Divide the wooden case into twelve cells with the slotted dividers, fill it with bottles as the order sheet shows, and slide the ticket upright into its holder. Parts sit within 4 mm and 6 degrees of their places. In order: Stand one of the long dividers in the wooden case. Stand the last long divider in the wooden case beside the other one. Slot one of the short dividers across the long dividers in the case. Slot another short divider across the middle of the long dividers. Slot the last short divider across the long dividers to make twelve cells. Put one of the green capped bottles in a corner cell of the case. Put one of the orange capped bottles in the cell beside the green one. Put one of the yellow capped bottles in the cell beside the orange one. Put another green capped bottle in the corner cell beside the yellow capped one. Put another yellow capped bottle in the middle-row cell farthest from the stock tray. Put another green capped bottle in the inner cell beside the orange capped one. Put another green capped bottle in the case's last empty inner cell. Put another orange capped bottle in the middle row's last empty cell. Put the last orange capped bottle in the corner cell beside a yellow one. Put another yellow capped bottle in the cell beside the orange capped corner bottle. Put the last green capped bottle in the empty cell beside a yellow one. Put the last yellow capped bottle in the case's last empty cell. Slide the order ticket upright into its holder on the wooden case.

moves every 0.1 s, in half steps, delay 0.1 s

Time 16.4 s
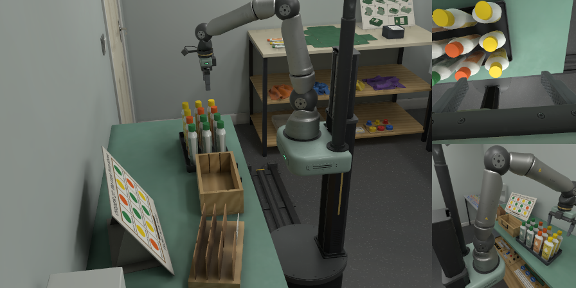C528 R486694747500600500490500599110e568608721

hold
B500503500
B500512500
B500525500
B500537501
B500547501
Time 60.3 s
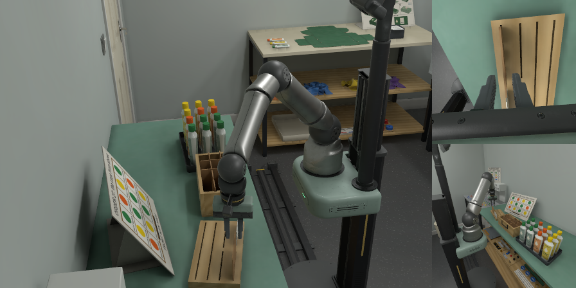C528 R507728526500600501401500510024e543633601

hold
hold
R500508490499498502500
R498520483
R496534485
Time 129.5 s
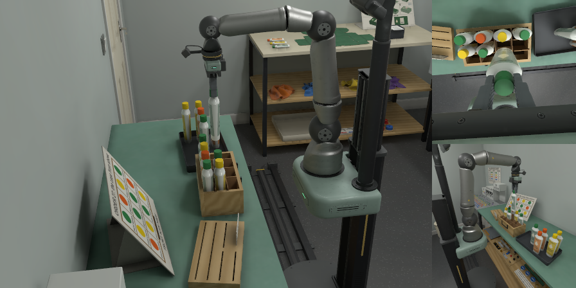C528 R495662638499600500490500599028e586606643

R497568500
R500588500
R501590498
R500582500
R502570501
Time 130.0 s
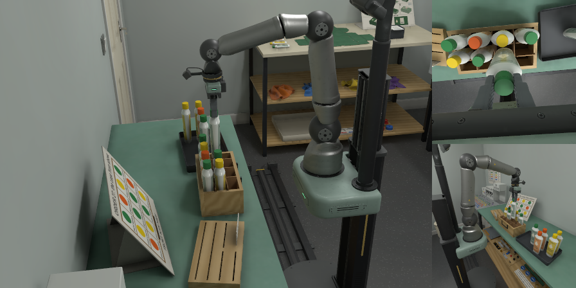C528 R495683638500600500491500600028e584607643

R502560501
R500564500
R500572500
R500574500
R500570500
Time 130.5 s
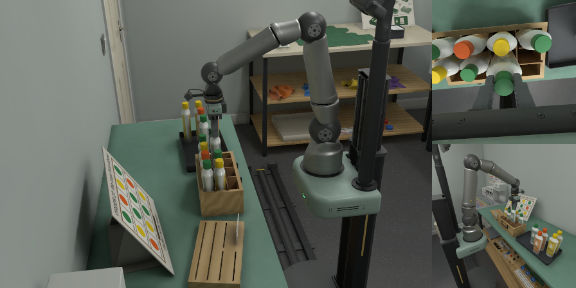C528 R495703638500600500491500600028e578607644

R500556500
R503536500
R503516500
R500504500
hold
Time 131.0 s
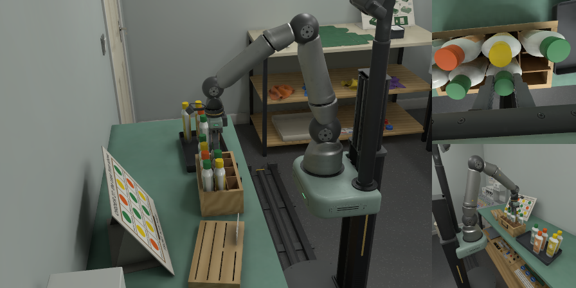C528 R495714638500600500491500600028e572609644

hold
R500500500500500500526
hold
hold
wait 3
R500476500
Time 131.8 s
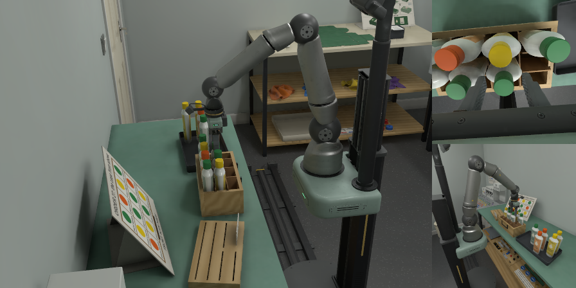C528 R495714638500600500491500600054e572609644

R500454507
R504454541500498500500
R507468578
R509484597500498500500
R510496603500496500500
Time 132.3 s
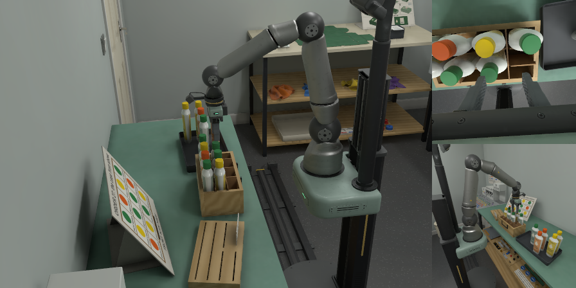C528 R495705647500600500490500599054e577608645

R511502606500496500500
R508502606
R506502605502498501500
R503502605502496501500
R498502606
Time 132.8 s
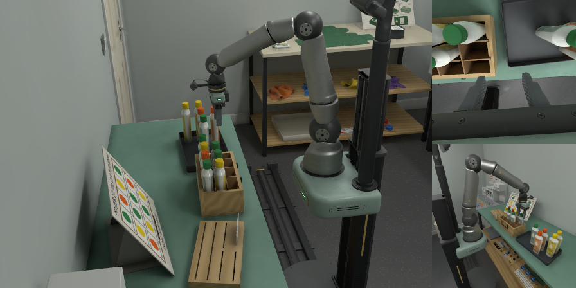C528 R498705675500600499487501599054e576608650

R493502605501498498500e469512542
R491502606501498498500
R488502606502498501500
R487502603502496501500
R488502599
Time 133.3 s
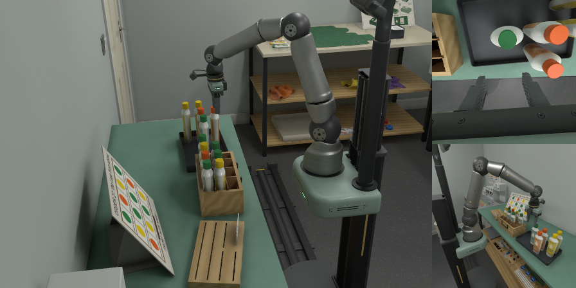C528 R496705705500600500484500599054e567612661

R490502580500498500500
R493502555
R497500530
hold
hold
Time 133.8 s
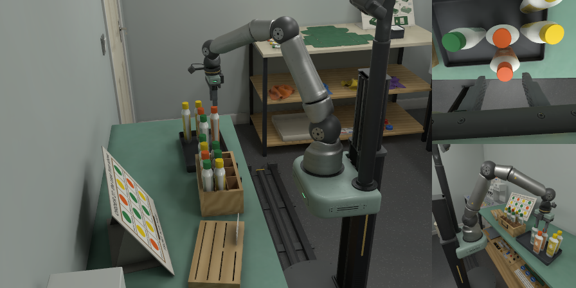C528 R493706723500600499482501598054e560617670

hold
R498522499
R498542499
R498548499
R501542498
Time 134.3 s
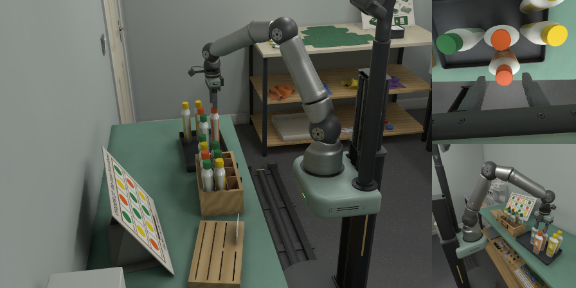C528 R493710723500600500482500598054e559618671

R501526498
hold
hold
R500500500502500501460
R500500500500500500460
